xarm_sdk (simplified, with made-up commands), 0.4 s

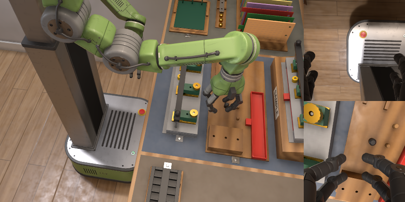R 479 -197 896, -1 -1 -100, 96 27 -1, 25, tips 18 -21 146, 18 21 147, -18 20 147, -18 -20 147. L 127 179 603, 0 0 -100, 0 -100 0, 126, tips 18 74 147, 18 -74 147, -18 -74 147, -18 74 147. Base. Camera 357 -750 1692, -10 55 -83, 99 17 -1
right.set_servo_cartesian([478.7, -196.6, 896.3, -179.3, 0.2, 105.6])
right.set_gripper_position(170)
right.move_thumb(18.2, -20.7, 146.3)
right.move_index(18.4, 20.6, 146.6)
right.move_middle(-18.4, 20.5, 147.0)
right.move_ring(-18.4, -20.4, 146.8)
left.set_servo_cartesian([126.7, 179.3, 602.7, -180.0, 0.1, 0.0])
left.set_gripper_position(850)
left.move_thumb(18.4, 74.0, 146.6)
left.move_index(18.4, -74.1, 146.5)
left.move_middle(-18.4, -74.1, 146.5)
left.move_ring(-18.4, 74.1, 146.5)
base.move(0.0, 0.0, 0.0)

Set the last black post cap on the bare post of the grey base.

right.set_servo_cartesian([515.9, -169.5, 869.3, -180.0, 0.2, 109.9])
right.set_gripper_position(171)
right.move_thumb(18.1, -20.8, 146.3)
right.move_middle(-18.4, 20.6, 147.0)
right.move_ring(-18.4, -20.5, 146.7)
left.set_servo_cartesian([126.8, 179.4, 602.4, -180.0, 0.0, 0.0])
base.move(0.0, 0.1, 0.0)
